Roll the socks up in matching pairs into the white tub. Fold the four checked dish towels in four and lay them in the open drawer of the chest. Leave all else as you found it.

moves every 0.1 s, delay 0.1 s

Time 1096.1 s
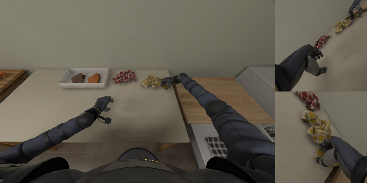C552 R565664390500600502445499584030t515524624i521570625m504569625r487570621l473571610e593596295 L453645329509593537478538410040t515480625i521426626m504426626r487426622l472423610e379600240 E500552

Rt502522493i499490497m500495498r500496500
R500504500t502518495i499491498r500498500l500498500
R500503499t500507498i500496499r500498500l500498500
Rt499496502i500501501m500500501r500498500l500498500
R501503499t499492503i500503501r500497500l500497500
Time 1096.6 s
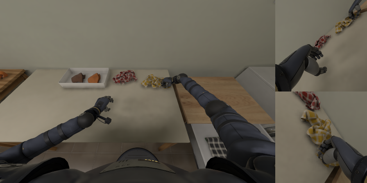C552 R564665390500600502445498584004t516544620i521561623m504564623r487564621l472566610e593596295 L453645329509593537478538410040t515480625i521426626m504426626r487426622l472423610e379600240 E500552

Rt499491503i500503502
Rt499493502i500504502r500498500
R501504500499500500500m500501501
Rt500495502
Rt500494502r500502500l500502500
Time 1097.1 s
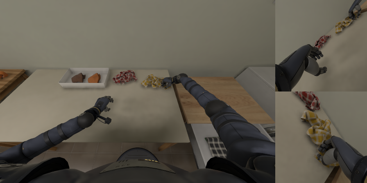C552 R565665390499600502445498584013t515535623i520563624m504564625r487562621l472564610e592596296 L453645329509593537478538410040t515480625i521426626m504426626r487426622l472423610e379600241 E500552

Rt500499501i500501501r500499500l500499500
Rt501508498i500496499m500498499
R501504498t501515495i500493498m500496499
Ri500493498m500495499r500498500l500498500
Rt502517492i500491497m500494498
R501504499i500491497m500495499l500498500
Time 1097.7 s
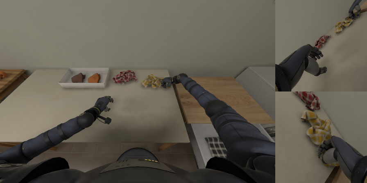C552 R564665390499600502445498584000t516544621i520558623m504560624r487560621l472562610e592596295 L453645329509593537478538410040t515480625i521426626m504426626r487426622l472423610e379600240 E500552

Rt503524487i500485495m500494498r500499500
Rt504525486i499484494m500495498r500498500l500498500
Rt504525486m500495498
Rt504526485i499482493m501495498r500497500l500498500
hold
Rt504527485i499481493m501495498l500498500
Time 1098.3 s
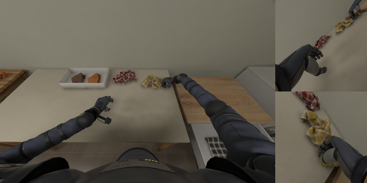C552 R565665390499600502445498584000t517546621i522559624m504555622r487556621l472559610e593596296 L453644329509593537478538410040t515480625i521426626m504426626r487426622l472423610e379600241 E500552

R500505499m500495498r500499500
Rt502528484r500499500l500498500
Ri498480492m500495498
Rr500499500
Rm500494498r500499500
Rt504529483l500499500
R500501501500500500500r500499500
R501500500i499479492r500499500
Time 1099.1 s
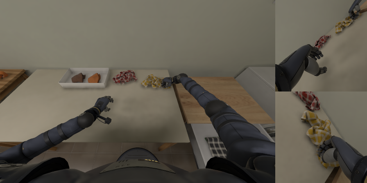C552 R564665390499600502445498584000t516545621i521558625m504553623r487554621l472556610e592596296 L453644329509593537478538410040t515480625i521426626m504426626r487426622l472423610e379600241 E500552

R501500499i499479491l500499500
R501496498499500499500t503529482i496479491m501493497r500498500
R500491498i490484493m501492497l500498500
R500487499t503527484
R500487499i496482491m501491496
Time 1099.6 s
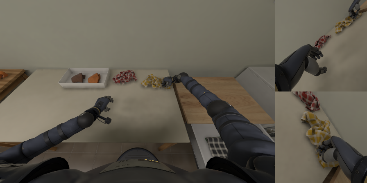C552 R564662389499600501445499584000t513550620i521555625m503556624r487552622l472554610e594595295 L453644329509593537478538410040t515480625i521426626m504426626r487426622l472423610e379600240 E500552

R500487499i501480490
R500488499m502489495
R500489499i502478490
R500491499
R500494500r500499500
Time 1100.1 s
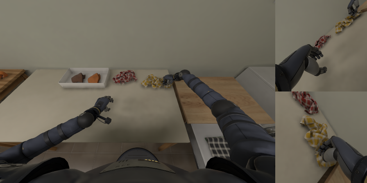C552 R564656389499600501445499584000t513550620i521557625m503558626r487552622l473553610e598593294 L453645329509593537478538410040t515480625i521426626m504426626r487426622l472423610e379600240 E500552

R500498500
hold
hold
R499490499502500501500 L500497501500499497500
R499480498504500502500 L499494502500498495500
R500475498504500503500 L498493502500497494500
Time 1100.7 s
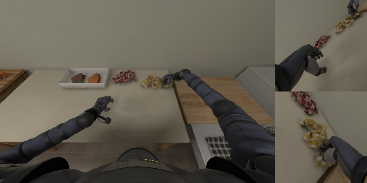C552 R564653389499600502445498584000t513550620i520557625m503558626r487551622l473553610e599593293 L453644329510593537479538410040t515480625i521426626m504426626r487426622l472423610e379600240 E500552

R499476497503500503500 L499493502500497494500
R498475498504500503500 L499492503500497493500
R497473498504500503500 L499492504500497493500
R498472497504500503500 L498491504500497493500
R497470497505500503500e513491494 L499490503501497492500
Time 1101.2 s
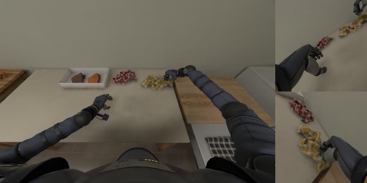C552 R563640388494599510446488583000t513550620i520557625m503558626r487551622l473553610e606590289 L452640331519591537489540409040t515480625i521426626m504426626r487426622l472423610e378599239 E500552

R496468497505500503500 L499490504501497492500
R496466497505499504500 L499490504500496491500
R495466496506499504500 L499488505500496490500
R494464496506500504500 L499487505500496490500
R494462495507500505500 L499486506500495490500
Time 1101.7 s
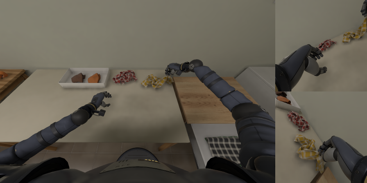C552 R560620386487597521446475581000t513550620i520557625m503557626r487551622l473553610e614586285 L452633334533586540503541409040t515480625i521426626m504426626r487426622l472423610e378599237 E500552

R492460494508500506500 L499486506500495489500
R491459493508500506500 L499485506500495488500
R489458493509500506500t507526484 L500484507500495488500
R487457493509500506500 L500483507500495488500
R486457493509500506500 L500483508501495488500e503504501
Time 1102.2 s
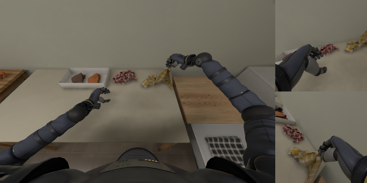C552 R556600384478592534450460576000t513550620i520556625m503557626r487551622l473553610e618583282 L452626337545578543518539410040t515480625i521426626m504426626r487426622l472423610e379600236 E500552

R485456493509500506500e505492499 L500483508500494487500
R484456492509500506500 L501482508500494487500
R483456492509500506500 L501482507500495487500
R482458493509500506500 L501482507500495488500
R482459494509499506500 L501483508501494488500
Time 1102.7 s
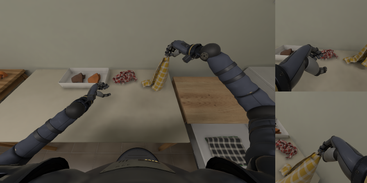C552 R546573380468580550456441567000t513550620i520556625m503557626r487551622l473553610e619580283 L453615342559564549538531413040t515480625i521426626m504426626r487426622l472423610e382605236 E500552

R482460495509499506500 L501485508501494488500t500502500i500499500m500498500r500498500l500499500
R482462495508500505500 L500486507500495488500
R482464495507500505500 L500486506500495488500i500498500l500498500
R482465496506500504500 L500486506500495489500
R482467497506500504500 L501487506500496489500t501502500i500498500m500499500r500499500l500498500
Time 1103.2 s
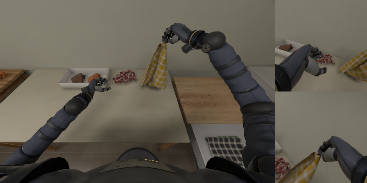C552 R536552378460569560462427557000t513550620i520556625m503557626r487551622l473553610e614579289 L454606346567550556552522418043t514482625i521424626m504424626r487424622l472422610e389611237 E500552

R482469497506500504500 L501488506500496490500
R482472497505500504500 L501489506500496491500m500498500r500498500
R483473497505500503500 L501489505500496491500i500499500e510508504
R484474497505500503500 L501490505500496492500t500501500i500499500l500499500e510508504
R484476498505500503500 L501491504501496492500e511509504
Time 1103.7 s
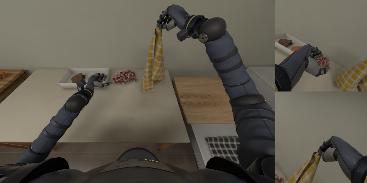C552 R527537377456561566466421551000t513550620i520556625m503557626r487551622l473553610e607578295 L454600349570539560561512421046t515484625i521423626m504422626r487422622l472420610e393615239 E500552

R484478498504500503500 L501492504501497492500t500501500i500499500m500499500r500499500l500498500e511509503
R485479498504500503500 L501492504500497493500e511507504
R486479498504500503500 L501492504500497493500t500502500i500499500r500498500
R486481499504500502500 L501492504500497493500i500499500
R487483499504500502500 L501494503500497494500
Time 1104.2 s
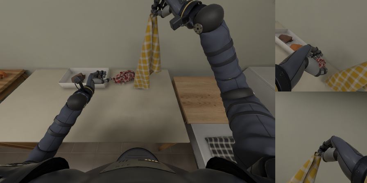C552 R519525376453553571471415544000t513550620i520556625m503557626r487551622l473553610e600575302 L455595352571528565567504425048t515485625i521422626m504421626r487421622l472418610e399620241 E500552

R492490499 L500496502
R497497499
hold
hold
E500499
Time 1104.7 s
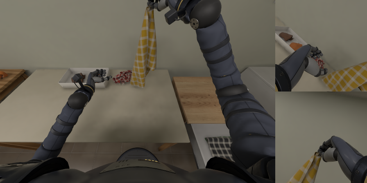C552 R515520375452550572472413541000t513550620i520556625m503557626r487551622l473553610e596574304 L455593353571524567569500427050t515486625i521421626m504421626r487420622l472418610e402621242 E500552

E500483
E500455
E500425
E500408
E500413
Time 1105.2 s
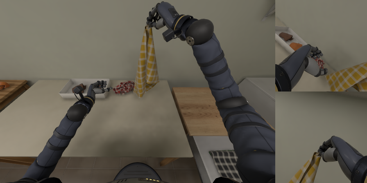C543 R515524374452550572472413541000t513550620i520556625m503557626r487551622l473553610e596578303 L455596351570524567569500427050t515486625i521421626m504421626r487420622l472418610e402625240 E500543

E500439
hold
hold
hold
hold
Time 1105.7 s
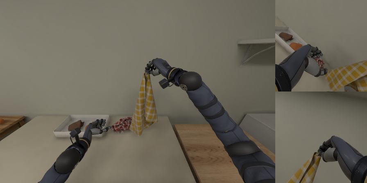C525 R515531372452550572472413541000t513550620i520556625m503557626r487551622l473553610e596585301 L455604349570524567569500427050t515486625i521421626m504421626r487420622l472418610e402632238 E500525

R500499500
hold
hold
hold
hold
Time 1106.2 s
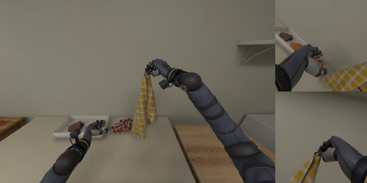C525 R515531372452550572472413541000t513550620i520556625m503557626r487551622l473553610e596585301 L455604349570524567569500427050t515486625i521421626m504421626r487420622l472418610e402632238 E500525

hold
hold
hold
hold
hold
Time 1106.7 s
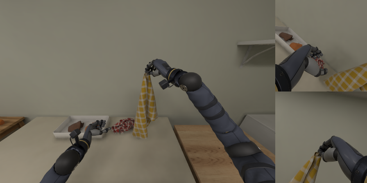C525 R515531372452550572472413541000t513550620i520556625m503557626r487551622l473553610e596585301 L455604349570524567569500427050t515486625i521421626m504421626r487420622l472418610e402632238 E500525

hold
hold
hold
hold
hold
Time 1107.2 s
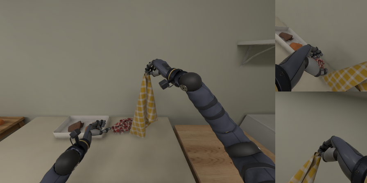C525 R515531372452550572472413541000t513550620i520556625m503557626r487551622l473553610e596585301 L455604349570524567569500427050t515486625i521421626m504421626r487420622l472418610e402632238 E500525

hold
hold
hold
hold
hold
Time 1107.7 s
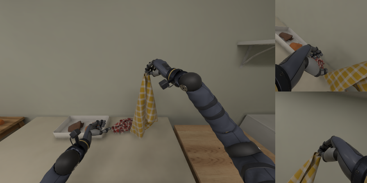C525 R515531372452550572472413541000t513550620i520556625m503557626r487551622l473553610e596585301 L455604349570524567569500427050t515486625i521421626m504421626r487420622l472418610e402632238 E500525

hold
hold
hold
hold
hold
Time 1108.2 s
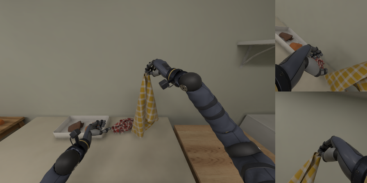C525 R515531372452550572472413541000t513550620i520556625m503557626r487551622l473553610e596585301 L455604349570524567569500427050t515486625i521421626m504421626r487420622l472418610e402632238 E500525

hold
hold
hold
hold
hold
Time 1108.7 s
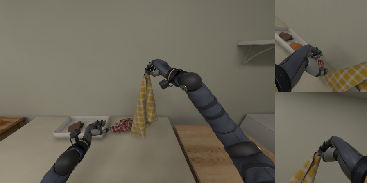C525 R515531372452550572472413541000t513550620i520556625m503557626r487551622l473553610e596585301 L455604349570524567569500427050t515486625i521421626m504421626r487420622l472418610e402632238 E500525

hold
hold
hold
hold
hold
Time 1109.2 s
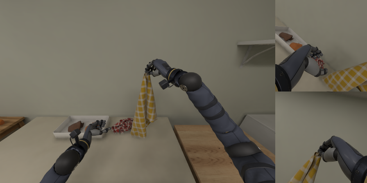C525 R515531372452550572472413541000t513550620i520556625m503557626r487551622l473553610e596585301 L455604349570524567569500427050t515486625i521421626m504421626r487420622l472418610e402632238 E500525

hold
hold
hold
hold
hold
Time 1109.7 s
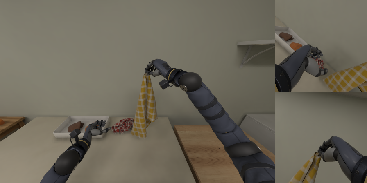C525 R515531372452550572472413541000t513550620i520556625m503557626r487551622l473553610e596585301 L455604349570524567569500427050t515486625i521421626m504421626r487420622l472418610e402632238 E500525

hold
hold
hold
hold
hold
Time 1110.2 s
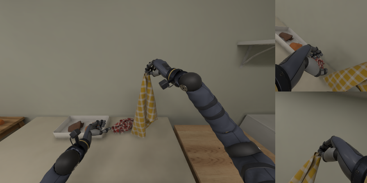C525 R515531372452550572472413541000t513550620i520556625m503557626r487551622l473553610e596585301 L455604349570524567569500427050t515486625i521421626m504421626r487420622l472418610e402632238 E500525

hold
hold
hold
hold
hold
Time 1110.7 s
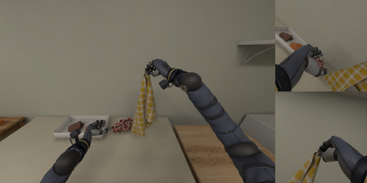C525 R515531372452550572472413541000t513550620i520556625m503557626r487551622l473553610e596585301 L455604349570524567569500427050t515486625i521421626m504421626r487420622l472418610e402632238 E500525

hold
hold
hold
hold
hold
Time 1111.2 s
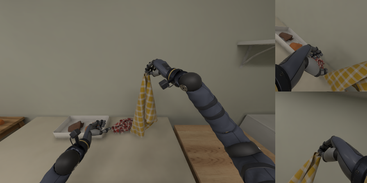C525 R515531372452550572472413541000t513550620i520556625m503557626r487551622l473553610e596585301 L455604349570524567569500427050t515486625i521421626m504421626r487420622l472418610e402632238 E500525

hold
hold
hold
hold
hold
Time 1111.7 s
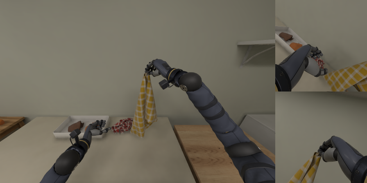C525 R515531372452550572472413541000t513550620i520556625m503557626r487551622l473553610e596585301 L455604349570524567569500427050t515486625i521421626m504421626r487420622l472418610e402632238 E500525

hold
hold
hold
hold
hold
